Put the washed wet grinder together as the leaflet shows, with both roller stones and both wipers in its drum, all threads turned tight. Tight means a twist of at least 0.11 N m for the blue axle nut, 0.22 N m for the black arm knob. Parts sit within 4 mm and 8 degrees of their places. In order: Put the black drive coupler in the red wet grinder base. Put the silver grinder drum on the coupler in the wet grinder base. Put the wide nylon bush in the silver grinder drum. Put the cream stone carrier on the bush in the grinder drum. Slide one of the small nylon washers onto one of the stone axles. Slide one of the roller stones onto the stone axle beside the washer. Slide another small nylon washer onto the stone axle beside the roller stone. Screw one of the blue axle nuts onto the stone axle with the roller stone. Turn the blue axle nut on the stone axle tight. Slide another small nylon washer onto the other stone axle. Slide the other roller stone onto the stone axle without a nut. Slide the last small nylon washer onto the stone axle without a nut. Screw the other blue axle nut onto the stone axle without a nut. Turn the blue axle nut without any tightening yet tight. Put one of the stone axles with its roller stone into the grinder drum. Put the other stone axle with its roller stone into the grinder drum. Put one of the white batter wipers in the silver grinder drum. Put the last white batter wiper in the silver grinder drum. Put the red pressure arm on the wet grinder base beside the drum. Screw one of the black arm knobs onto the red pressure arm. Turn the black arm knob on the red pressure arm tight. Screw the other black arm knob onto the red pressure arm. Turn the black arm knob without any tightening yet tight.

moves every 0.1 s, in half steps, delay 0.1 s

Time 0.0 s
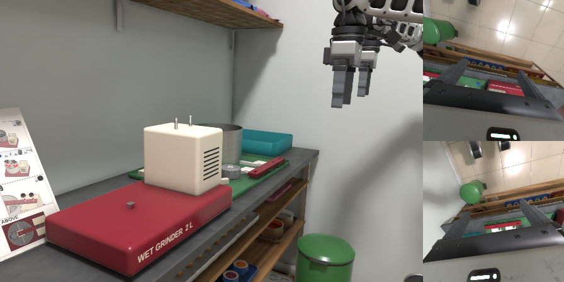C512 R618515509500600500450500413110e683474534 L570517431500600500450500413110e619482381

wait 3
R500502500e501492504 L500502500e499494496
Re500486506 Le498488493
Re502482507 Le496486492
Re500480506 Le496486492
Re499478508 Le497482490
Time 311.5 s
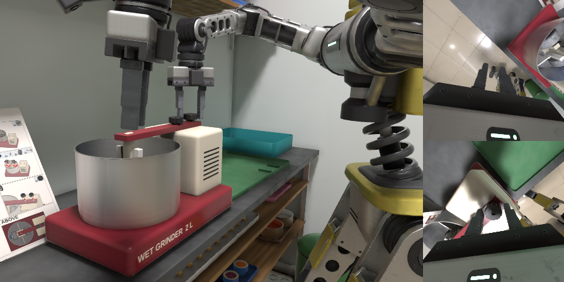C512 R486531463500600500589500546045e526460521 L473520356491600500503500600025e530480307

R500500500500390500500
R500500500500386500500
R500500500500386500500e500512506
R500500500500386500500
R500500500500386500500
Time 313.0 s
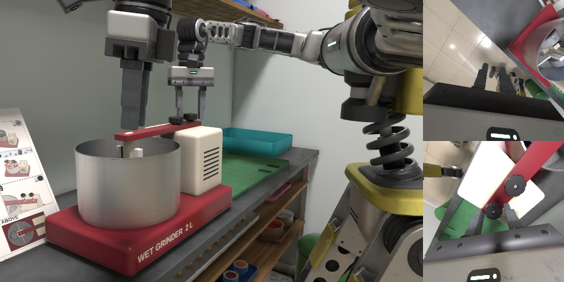C512 R485531463500600500410500457045e524471524 L473520356491600500503500600025e530480307

R500500500500386500500
R499500502500386500500e500502500
R500500500500394500460
R500500500500434500460
R500500500500476500460
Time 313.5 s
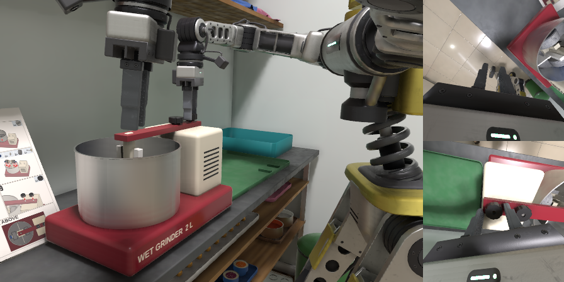C512 R485531463500600500492500400043e524473524 L473520356491600500503500600025e530480307

R499500502500496500490
R499502502500508500490
R499502502501548498490
R501502503501592498500
R501502503500612500500
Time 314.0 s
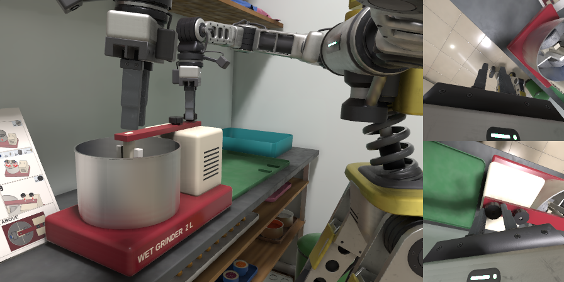C512 R485531463500600500489500401033e524473524 L473520356490600500503500600025e530480307

R499502502500614500500
R500502500501616498500e499486496
R500502500501616498500
R500502500500614500500
R500502500500614500500
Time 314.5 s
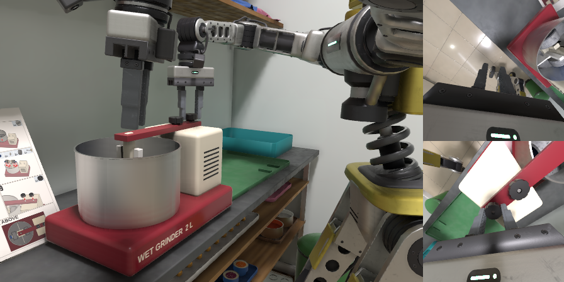C512 R485531463500600500408500461033e525471524 L473519356490600500503500600025e530479307

R500502500501614498500
R500502500500614500500e501486496
R500502500500614500500
R499502502500614500500
R499502502500614500500
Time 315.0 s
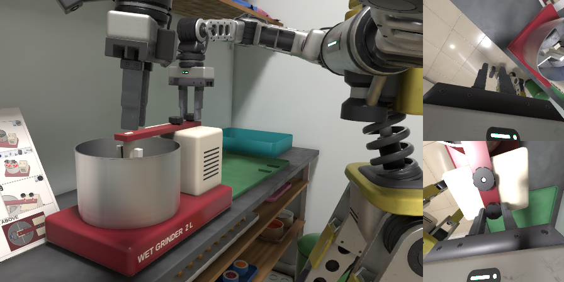C512 R486531463500600500422500562033e525468523 L473520356491600500503500600025e530480307

R497502501498616499500e503482497
R497502501498616499500
R497502501500614500500
R497502501500614500500
R499502502500614500500
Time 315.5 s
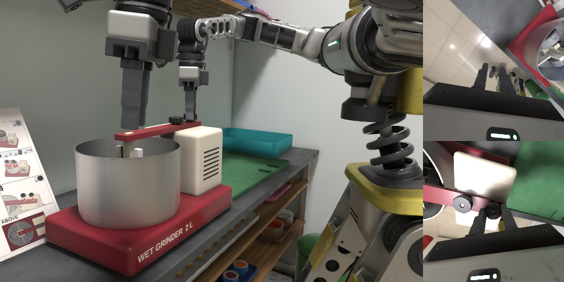C512 R486531463500600500517500599033e525464522 L473520356490600500503500600025e530479307

R499502502500614500500
R499502502500606500500
R499502502500568500500e503486497
hold
hold
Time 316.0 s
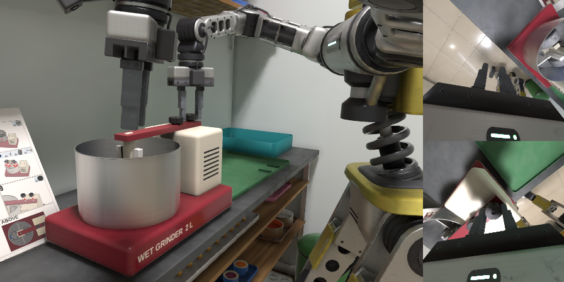C512 R486531463500600500589500546033e526461521 L473520356491600500503500600025e530479307

R499502502500500500500
hold
R499502502500500500512
hold
R499500502
hold
